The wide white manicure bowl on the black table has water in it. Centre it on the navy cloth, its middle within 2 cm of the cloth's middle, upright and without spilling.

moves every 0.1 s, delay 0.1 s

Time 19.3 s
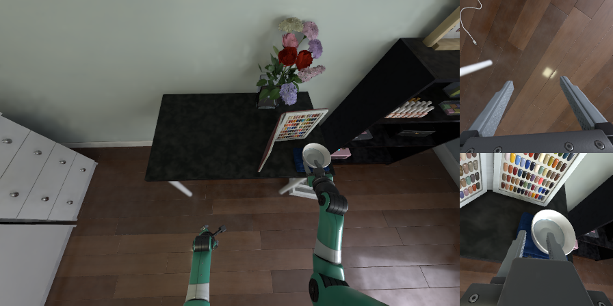C564 R595660319518559578594467504035e569628212 L479727244501600510562507422080e480625192

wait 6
R500501499
hold
hold
R500500500
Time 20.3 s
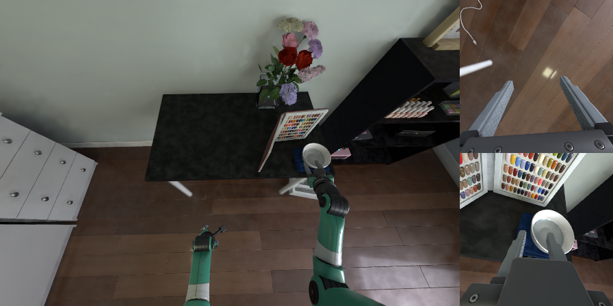C564 R595660318518559579594467504035e569628211 L479727244502600510562507422080e480625192

hold
hold
hold
hold
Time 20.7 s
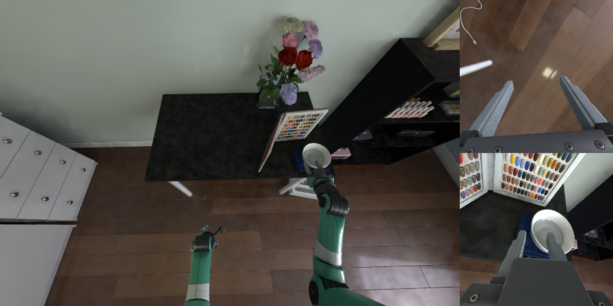C564 R595660318518559579594467504035e569628211 L479727244502600510562507422080e480625192

hold
hold
hold
hold
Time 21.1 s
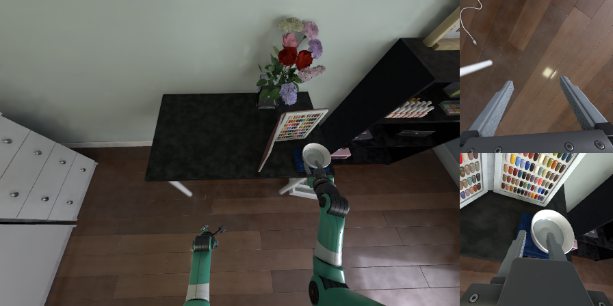C564 R595660318518559579594467504035e569628211 L479727244502600510562507422080e480625192

done
